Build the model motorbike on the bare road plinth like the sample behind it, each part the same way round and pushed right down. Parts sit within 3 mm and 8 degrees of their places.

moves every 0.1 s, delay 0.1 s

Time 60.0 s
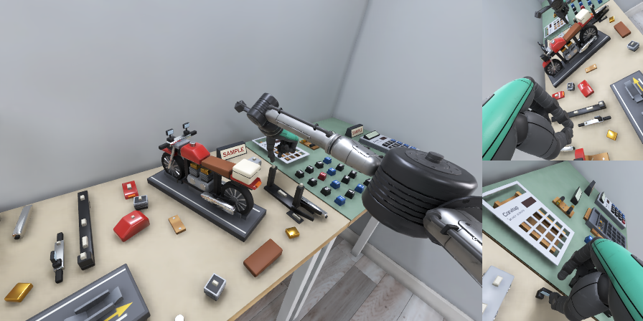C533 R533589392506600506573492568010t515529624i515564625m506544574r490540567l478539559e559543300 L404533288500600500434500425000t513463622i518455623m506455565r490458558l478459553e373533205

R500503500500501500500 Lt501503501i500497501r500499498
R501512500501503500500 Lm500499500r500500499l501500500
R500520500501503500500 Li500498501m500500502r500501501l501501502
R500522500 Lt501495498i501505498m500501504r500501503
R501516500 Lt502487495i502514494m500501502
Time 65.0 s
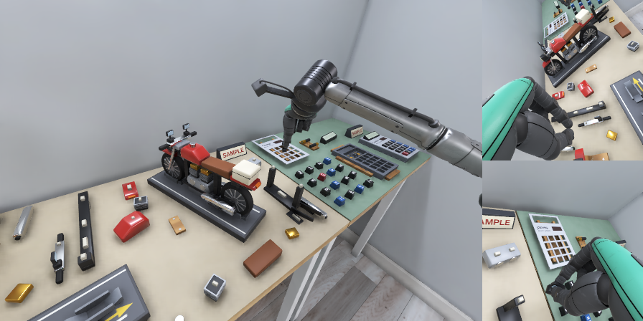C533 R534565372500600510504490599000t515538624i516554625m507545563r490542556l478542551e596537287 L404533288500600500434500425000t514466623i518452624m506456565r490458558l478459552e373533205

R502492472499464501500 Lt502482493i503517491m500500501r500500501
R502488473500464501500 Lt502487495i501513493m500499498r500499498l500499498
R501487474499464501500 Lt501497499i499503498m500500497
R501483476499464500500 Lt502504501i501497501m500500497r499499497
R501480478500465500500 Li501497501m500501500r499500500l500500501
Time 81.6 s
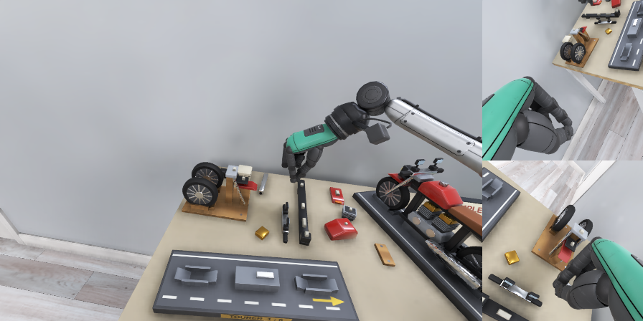C533 R535574344499600501401499515000t511542624i517550625m506544567r490541560l479540554e607544277 L404533288500600500434500425000t515461624i518449625m506456568r490459561l478459555e373533205

Rt503499500i500504501m500500502
Rt502490502i500515503m499499511
Rt500474502i501528503m498508534r500500502
Rt501458500i504543500m499535551l500500502
Rt502463498i505538496m500559543r499500502l500499503
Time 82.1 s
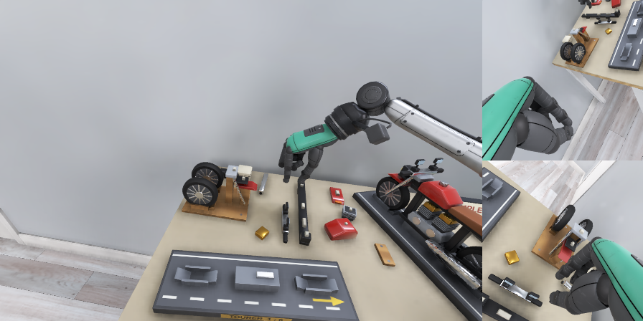C533 R535574344499600501401499515032t513517627i519577629m505551604r491541562l479540556e607544277 L404533288500600500434500425000t515461624i518449625m506456568r490459561l478459555e373533205

Rt502474497i505526496m501553521r499500502
Rt501486497m502530504r500500502l500499502
Rt500492498i502509497m501511499r500500502
hold
Rm500502500r500499501
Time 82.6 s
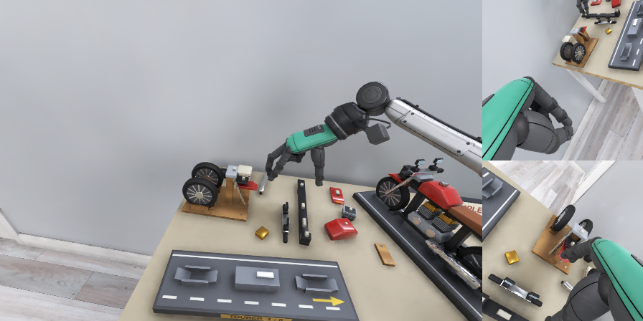C533 R535574344499600501401499515096t515488623i524602626m506606625r490540566l478539559e607544277 L404533288500600500434500425000t515461624i518449625m506456568r490459561l478459555e373533205

hold
hold
R497493505501500500500t500508501i500499500m500495500
R492487512502500500500t500512501i500493500m500490500e490493511
R484489524505500499500t500514501i500492500m500488500
R477496535507501498500t500513500i500494499m500488500
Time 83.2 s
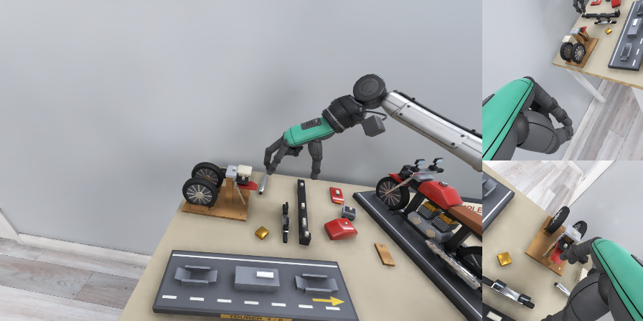C533 R530570352500600506401499515078t515501624i523593626m506595625r490540566l478539559e602542281 L404533288500600500434500425000t515461624i518449625m506456568r490459561l478459555e373533205

R472500541509502498500t500511500i500493499m500488500
R470501544511502498500t500506500i500491499m500490500
R470501544512502498500t500503500i500497500m500495500
R470504543512502497500i500496500m500497500
R472514541512501497500t500506500i500498500m500498500e463499516
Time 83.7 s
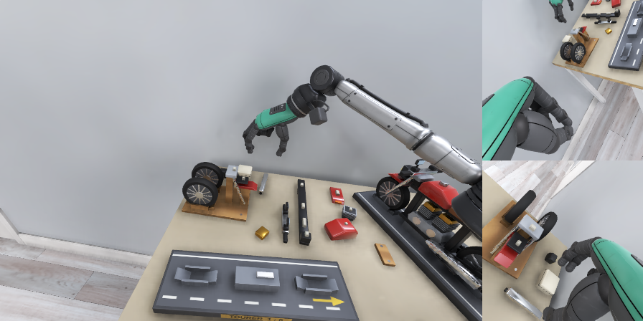C533 R516571374504597522402500518061t515509624i523586626m506584625r490540566l478539559e583542294 L404533288500600500434500425000t515461624i518449625m506456568r490459561l478459555e373533205

R475525537511501498500t500501500i500499500m500499500 Lt500498499
R483534526508501499500i500499500
R490540514505501499500
R496535506
R499526502
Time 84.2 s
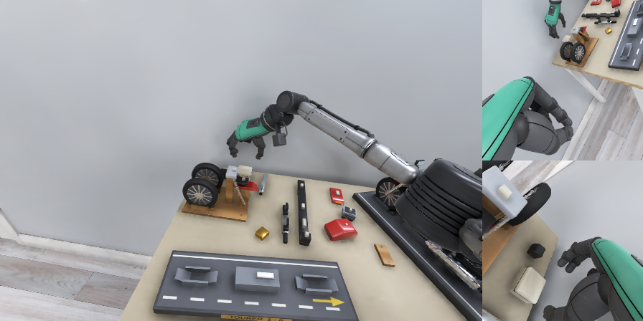C533 R508589386507594533402500520057t515511624i523584625m506583625r490540566l478539559e572548297 L404533288500600500434500425000t514461624i518450625m506456568r490459561l478459555e373533205

R500514500
hold
Lt500497499
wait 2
Lt501497499
R501499500
hold
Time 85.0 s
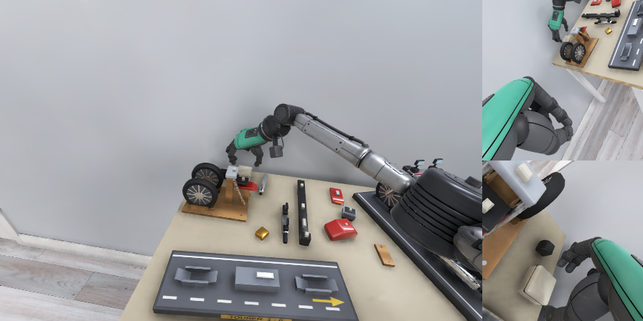C533 R508591386507594534402500520057t515511624i523584625m506583625r490540566l478539559e572550297 L404533288500600500434500425000t515461623i518450625m506456568r490459561l478459555e373533205

hold
hold
R499510498
R499520496499500500500
R499523497
R500518499
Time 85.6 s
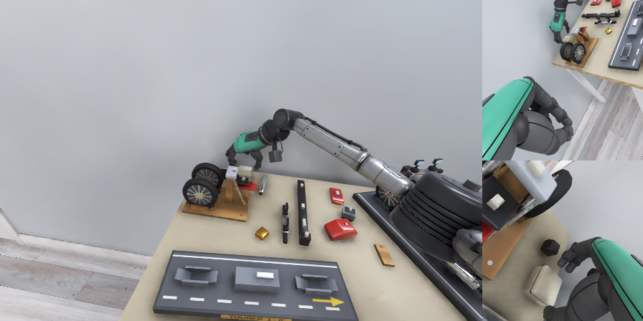C533 R508597386507594533402500520057t515511624i523584625m506583625r490540566l478539559e572552296 L404533288500600500434500425000t515461623i518450625m506456568r490459561l478459555e373533205

R500511500
hold
hold
Rt500503500i500497500m500497500
Rt500505500i500495500m500495500
Rm500495500
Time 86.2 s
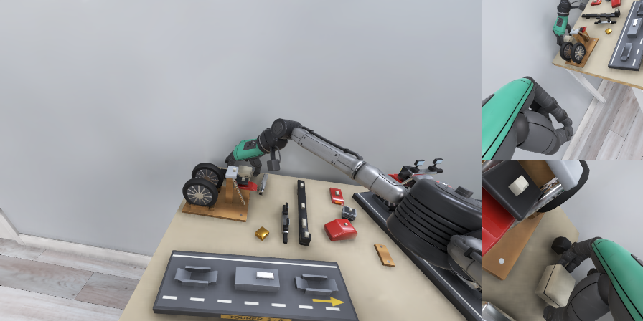C533 R508600386507594533402500520055t515512624i523582625m506582625r490540566l478539559e571554296 L404533288500600500434500425000t515461623i518450625m506456568r490459561l478459555e373533205

Rt500504500i500495500m500495500
Rt500504500i501495500m500495500
Rt500504500i501495500m500495500 Li500503499
Rt500499500i500495500m500498500
Rt500504499i499498499m500498499
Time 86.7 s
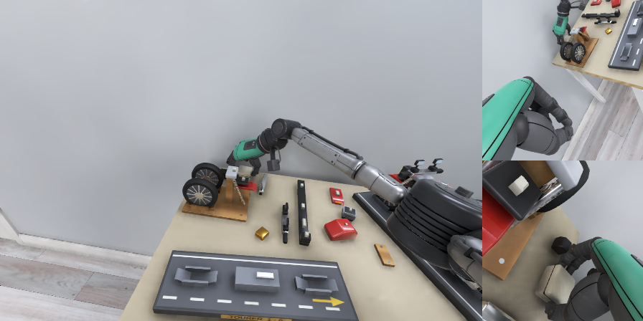C533 R508600386507594533402500520044t515516625i524575626m506575626r490540566l478539559e571554296 L404533288500600500434500425000t515461623i518450625m506456568r490459561l478459555e373533205

Rt501514498i499495499m500494498r500501498l501501498
Rt501523495i499492498m500491497r500500497
Rt501524495i499490498m500490497r500500497l501501497
Ri499488498m500488497r500500497
R500498499r500500497l500500498e502496501
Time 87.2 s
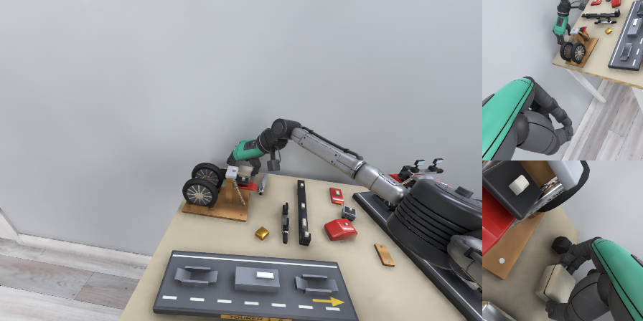C533 R508601386507594533402500520041t515519624i523574625m506574625r490540562l479540556e571554296 L404533288500600500434500425000t515461623i518450625m506456568r490459561l478459555e373533205

R500493499r500500497l500500498
R500487500t502523495r500500497l500500498
R500482500
R500481500r500501497l500501498
R500487500
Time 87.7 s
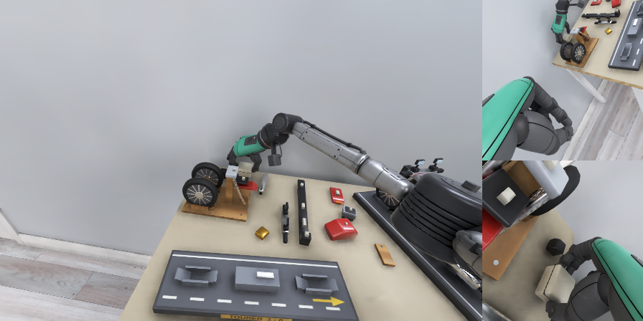C533 R508594386507594533402500520040t515518624i524574625m507574625r490540559l479540553e572550297 L404533288500600500434500425000t515461623i518450625m506456568r490459561l478459555e373533205

hold
Rr500501499l500501498
hold
R500497499
R500487499r499501499
R500474500
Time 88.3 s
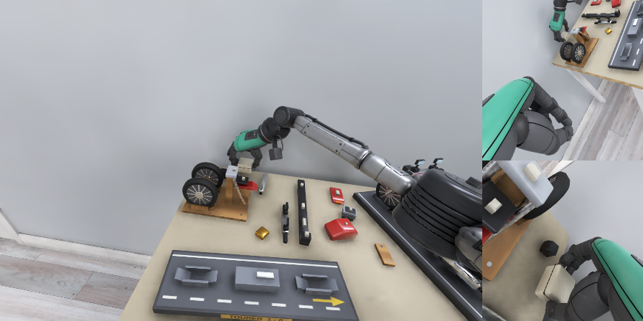C533 R508591385507594533402500520040t515518624i524574625m507574625r490542556l478542551e572549297 L404533288500600500434500425000t515461623i518450625m506456568r490459561l478459555e373533205

R500459500
R500448497
R498444489e506475500
R496447478e514477496
R495461462e524488492
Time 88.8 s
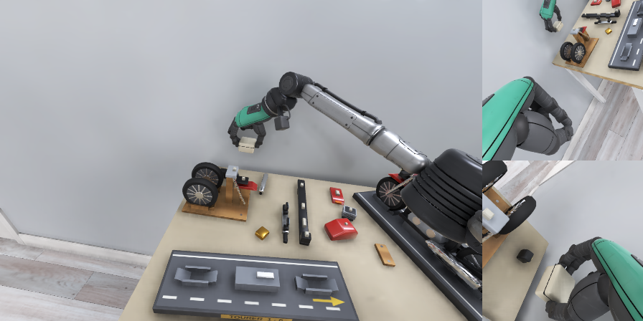C533 R507565380507594533402501520040t515518624i524574625m507574625r490542556l478542551e575538297 L404533288500600500434500425000t515461623i518450625m506456568r490459561l478459555e373533205

R493476448e533495487
R492491441e534499485
R491497439e529500486
R490500438e526500486
R490504438e522501487
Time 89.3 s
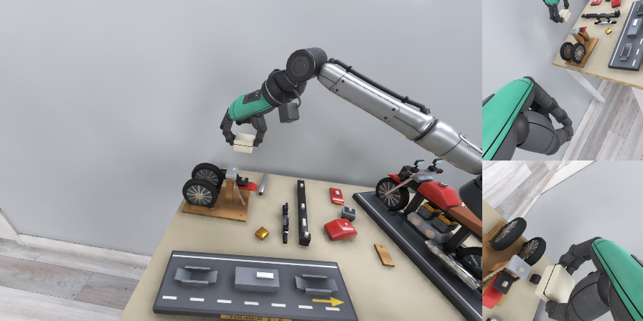C533 R503559350508594534402501520040t515518624i524574625m507574625r490542556l478542551e591537289 L404533288500600500434500425000t515461623i518450625m506456568r490459561l478459555e373533205

R491512442e519503488
R492524447e516506489
R494541462e513513491
R496552478e508517493
R498555491e505518495
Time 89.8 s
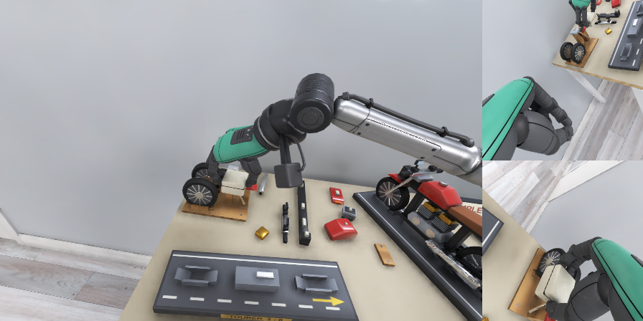C533 R499572328508594534402501520040t515518624i524574625m507574625r490542556l478542551e599542284 L404533288500600500434500425000t515461623i518450625m506456568r490459561l478459555e373533205

R499549497
R500539499500500501500
R501528500
R501515500
hold
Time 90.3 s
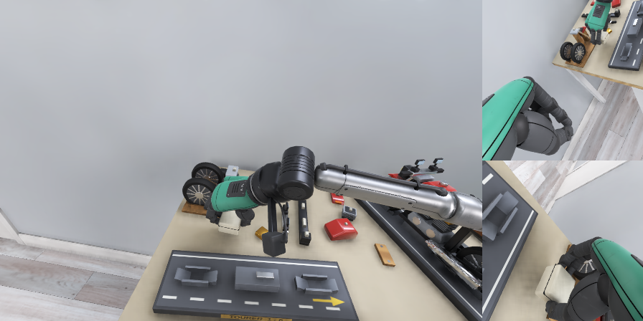C533 R499594326507594533402500520040t515518624i524574625m507574625r490542556l478542551e600548282 L404533288500600500434500425000t515461623i518450625m506456568r490459561l478459555e373533205

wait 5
R500499500
hold
hold
R500505500
R500511500
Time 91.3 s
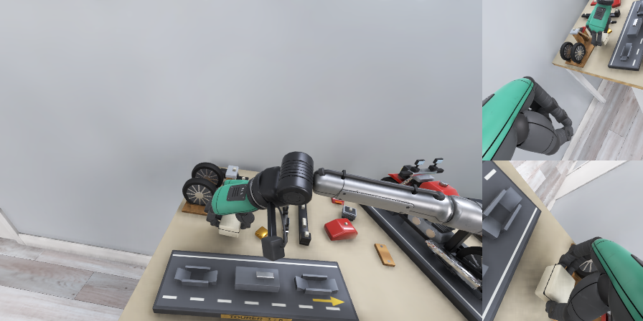C533 R499595327507594533402500520040t515518624i524574625m507574625r490542556l478542551e600549282 L404533288500600500434500425000t515461623i518450625m506456568r490459561l478459555e373533205

R500513499500499500500
R500510499
R500505500
hold
hold
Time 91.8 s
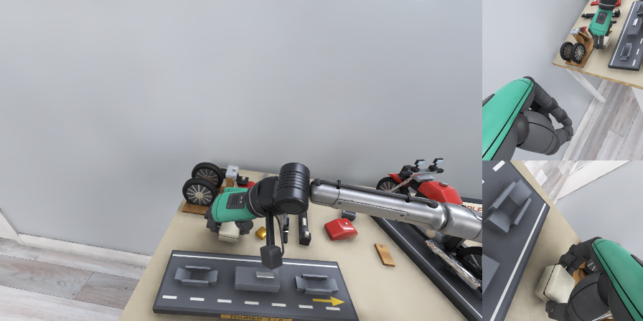C533 R499599327506594533402500519040t515518624i524574625m507574625r490542556l478542551e600550282 L404533288500600500434500425000t515461623i518450625m506456568r490459561l478459555e373533205

hold
R500500499
R500500499500501499500
R500501499
R500502499
R501504500
R501504500
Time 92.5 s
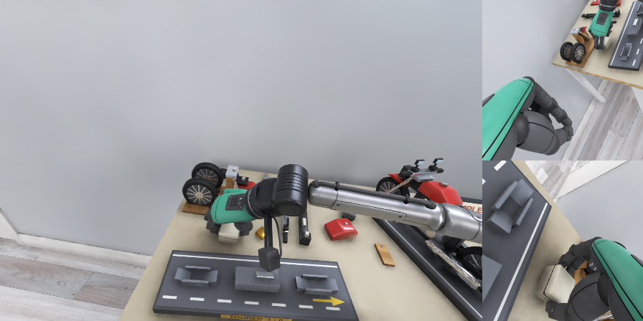C533 R499601326508594533402501520040t515518624i524574625m507574625r490542556l478542551e600551282 L404533288500600500434500425000t515461623i518450625m506456568r490459561l478459555e373533205

hold
R500499500
R500499500
hold
hold
Rt503523495m499489497r500501500
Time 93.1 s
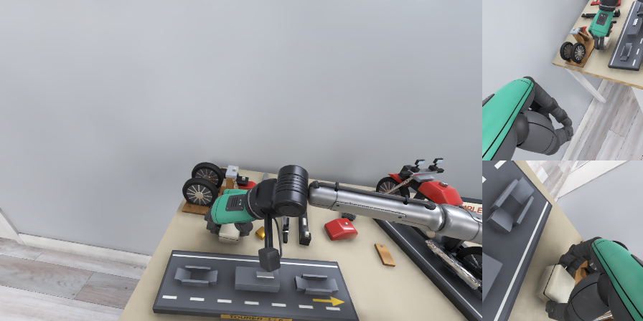C533 R499601326508594533402501520040t515518624i524574625m507574625r490542556l478542551e600551282 L404533288500600500434500425000t515461623i518450625m506456568r490459561l478459555e373533205

hold
R499498499
R498494498
R497492498t501514497i500493499m500493498
R498494499t500502500i500499500m500499500
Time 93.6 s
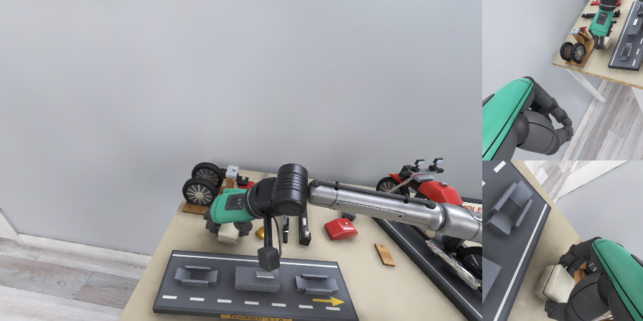C533 R498599326508594533402501520041t517518624i524574625m506574625r490543556l478542551e599551283 L404533288500600500434500425000t515461623i518450625m506456568r490459561l478459555e373533205

Rt500499500i500501500m500501500
Rt500499500i500502500m500502500
Rt500499500i500502500m500502500
Rt500498500i500502500m500503500
Rt499494500i500506500m500506500r500498502l500499502
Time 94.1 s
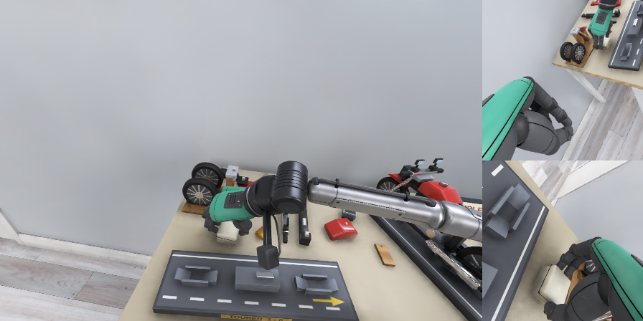C533 R498598326508594533402501520047t517515624i524577625m506577626r490543556l478542551e599550283 L404533288500600500434500425000t515461623i518450625m506456568r490459561l478459555e373533205

Rt499496500r500499503l500499503
Rr500498507l501498506
Rl501499504
R500496500t499500500r500500502
R500486500r500500502l500500502
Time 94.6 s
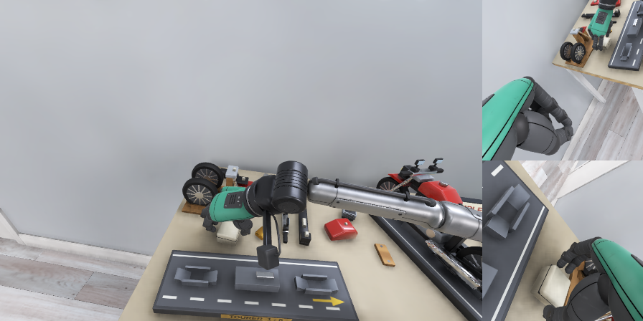C533 R498597326508594533402501520056t515511624i524582625m506582626r490541562l478540556e599550283 L404533288500600500434500425000t515461623i518450625m506456568r490459561l478459555e373533205

R500473500t499505500i500495500m500495500r500499503l500499503
R500460500t500511500i500490500m500490500
R500450500t500502500i500498500m500498500
R501445500499500499500t501508499i499497499m500496499r500501500l501500500
R503445505498501498500t500502500i500496500m500496500r500500501l501500501e493478507
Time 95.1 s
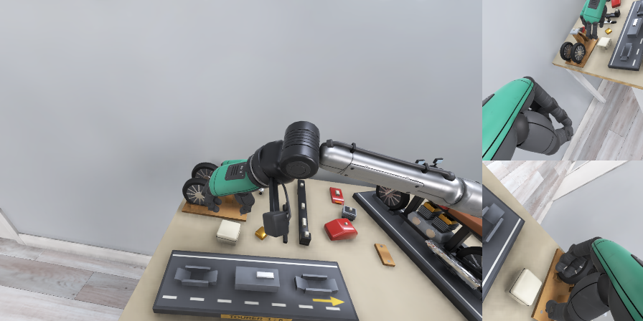C533 R498576326508594533402501520043t515518624i524577625m506576625r490540566l478539559e598543285 L404533288500600500434500425000t515461623i518450625m506456568r490459561l478459555e373533205

R507448516496502498500t500504500i500495500e490478508
R513457529495502497500t500503500i500496500m500496500
R519473540495502496500t500506499m500497499r500500499l500500499
R522487548495502496500t499500500m500499500r500500499l500500499
R524495551494502496500t500502500i500499500m500498500
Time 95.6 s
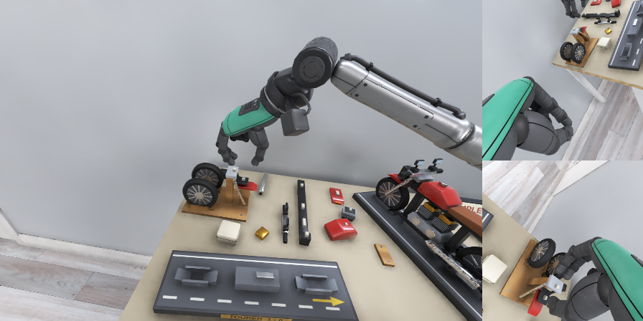C533 R507557345515596523403510523031t515524624i523571625m506570625r490540566l479539559e592536289 L404533288500600500434500425000t515461623i518450625m506456568r490459561l478459555e373533205

R524499552494502496500t501510498i500494499m500494499r500501498l500501498
R524501552494503495500t500501500i501500500m500499500r500500501l500500501
R523506550495503495500t500497501i500501501m500502501r500500501l500500501e472492512
R522516547495503496500i500502501m500504501e471494511
R519529540496502496500
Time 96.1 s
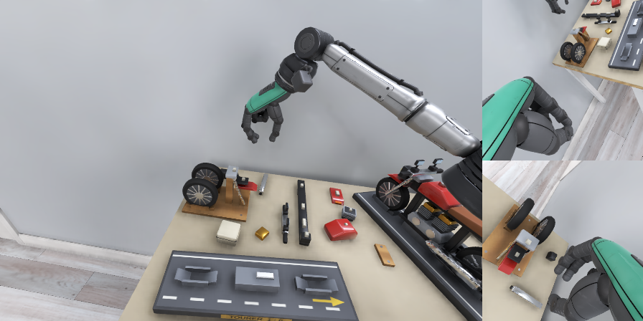C533 R520561371523597510405519525030t515524625i524570626m506569626r490540566l478539560e578533296 L404533288500600500434500425000t515461623i518450625m506456568r490459561l478459555e373533205

R513543527497502497500
R507551515498502497500
R503550506
R501543501
R500533500
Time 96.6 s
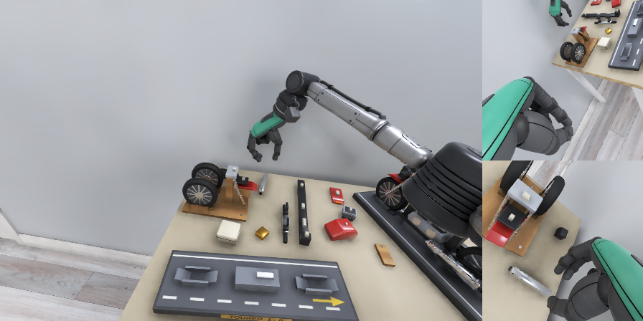C533 R523584377526596507406523526031t515524625i524570626m506570626r490540566l478539560e573542297 L404533288500600500434500425000t515461623i518450625m506456568r490459561l478459555e373533205

R500522500
R500510500
hold
R500499499
hold
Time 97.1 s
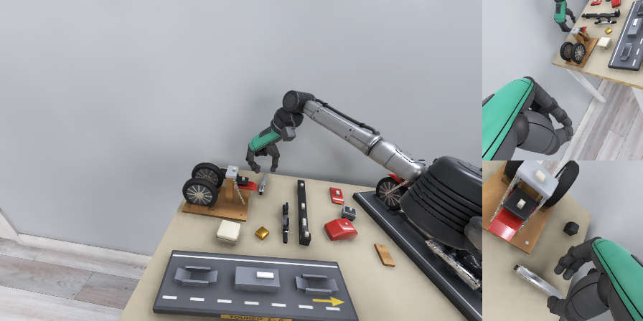C533 R522590377526596507406523526031t515524625i524570626m506570626r490540566l478539560e573545297 L404533288500600500434500425000t515461623i518450625m506456568r490459561l478459555e373533205

hold
R502507501
R503515502500499501500
R502520502e499505500
R501521501
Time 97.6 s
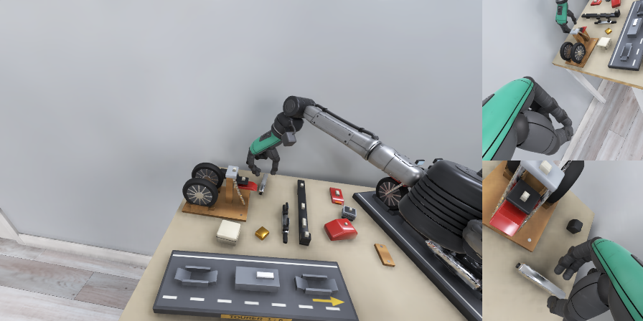C533 R523595377525597507406522526031t515524625i524570626m506570626r490540566l478539560e573547297 L404533288500600500434500425000t515461623i518450625m506456568r490459561l478459555e373533205

R501517500500500500500
R500514499
R500507500
hold
Ri500501500
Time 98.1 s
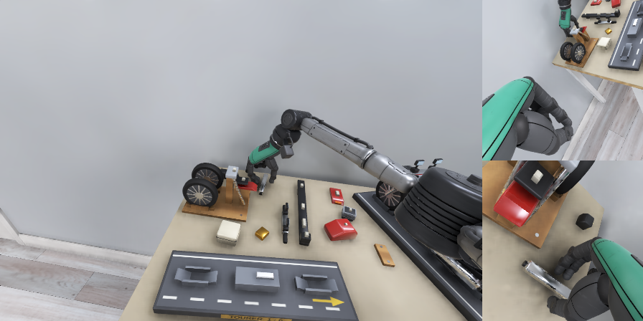C533 R523601378525597507406522526030t515524625i524569625m506570626r490540566l478539560e573549297 L404533288500600500434500425000t515461623i518450625m506456568r490459561l478459555e373533205

Rt500505500i500497500m500497500
Rt500507500i500495500m500494500
hold
Rt500505500i500495500m500494500
Rt500505500i500495500m500494500
Rt500505500i500495500m500494500
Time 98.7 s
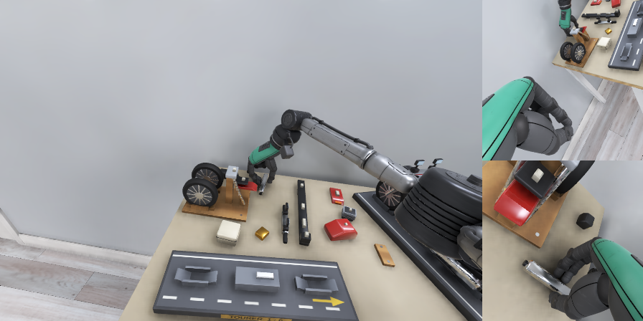C533 R523601378525597507406522526014t515532625i524562625m506561626r490540566l478539560e573549297 L404533288500600500434500425000t515461623i518450625m506456568r490459561l478459555e373533205

Rt500505500i500495500m500494500
Rt500505498i500498499m500498498
Rt501512496i499496498m500496497r500500498l501500498
Rt501518493i499494497m500493496r500500497
Ri498492497r500500497l501500497
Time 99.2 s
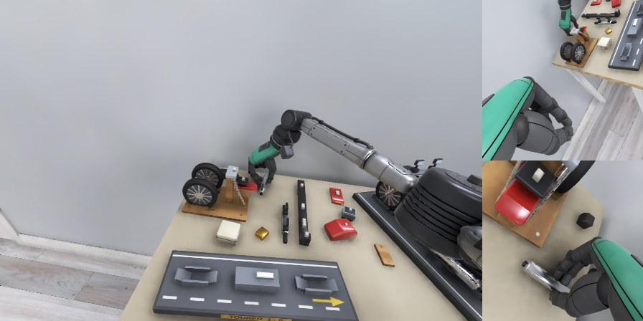C533 R523601378525597507406522526011t515534624i524560625m506560625r490540565l479539559e573549297 L404533288500600500434500425000t515461623i518450625m506456568r490459561l478459555e373533205

Rt501517494m499491496r500500497
R500498500r500500497l501500497
R500493500i499491497r500500497
R500487500r500500497l500500498
R500483499r500501497l500500498
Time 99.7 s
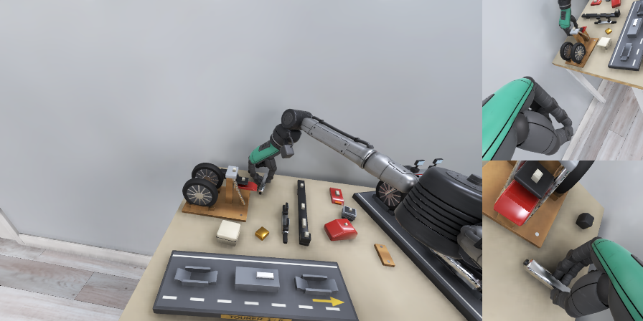C533 R523600378525597507406522525010t515535624i523560625m506560625r490540560l479539555e573548297 L404533288500600500434500425000t515461623i518450625m506456568r490459561l478459555e373533205

R500482499
R500488500r500501498l500501498
hold
hold
Rr499501499l500501499
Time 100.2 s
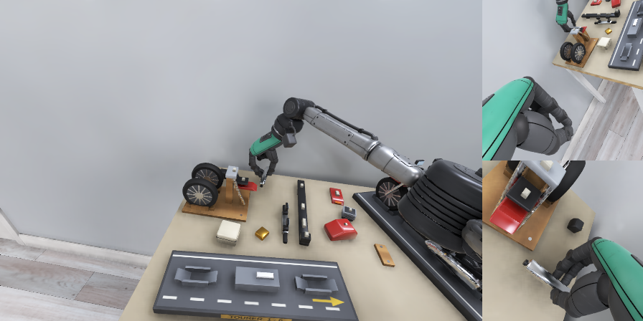C533 R523594378525597507406522526010t515535624i524560625m506560625r490542557l478541551e573546297 L404533288500600500434500425000t515461623i518450625m506456568r490459561l478459555e373533205

hold
hold
R500500499r500502499l500501499
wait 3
R504492496500497500500
R509483491500494500500
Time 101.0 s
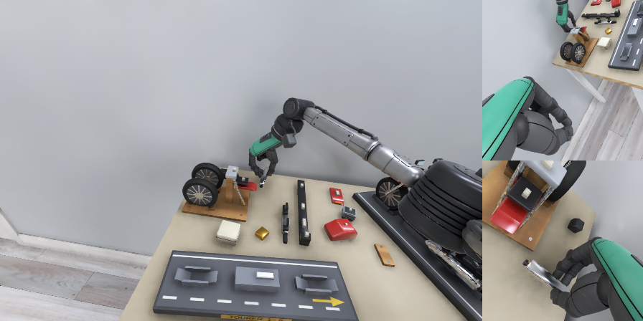C533 R524593377525597507406523524010t515535624i524560625m506560625r490543556l478542550e574546297 L404533288500600500434500425000t515461623i518450625m506456568r490459561l478459555e373533205

R514474486500490500500
R518469483500486501500
R519466482500482501500e520487493
R520464481500480501500
R520464480500479501500
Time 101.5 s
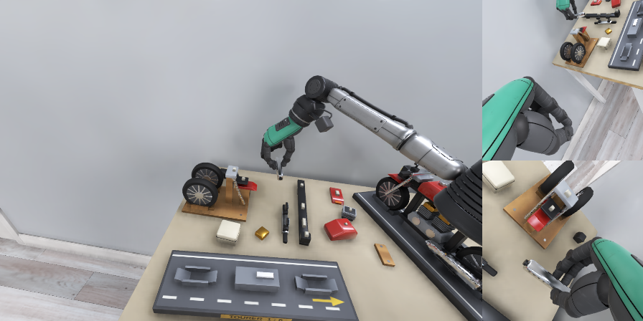C533 R533577368521597515402521497010t515535624i524560625m506560625r490543556l478542550e584540293 L404533288500600500434500425000t515461623i518450625m506456568r490459561l478459555e373533205

R520464481500478501500
R520465481499478501500
R520465481499478501500
R520464481499479501500
R521464481499480500500
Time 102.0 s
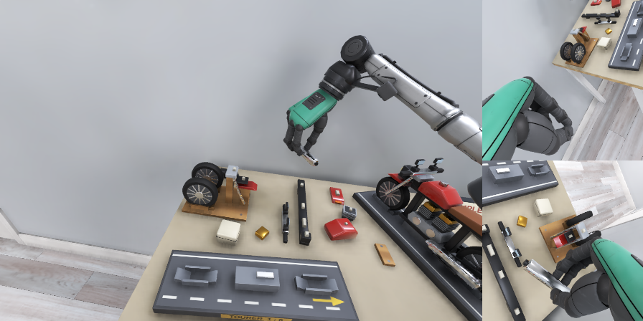C533 R543558358511597522411519459010t515535624i524560625m506560625r490543556l478542550e589535291 L404533288500600500434500425000t515461623i518450625m506456568r490459561l478459555e373533205

R519466482499482500500
R517470484499485501500
R513476487500490501500e504488497
R510482491500493500500
R506490495
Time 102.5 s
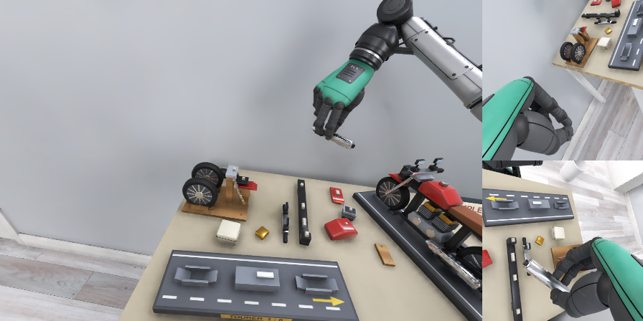C533 R552544351505597524423519439010t515535624i524560625m506560625r490543556l478542550e591529289 L404533288500600500434500425000t515461623i518450625m506456568r490459561l478459555e373533205

hold
hold
hold
R500499499 B500500494
B500500483
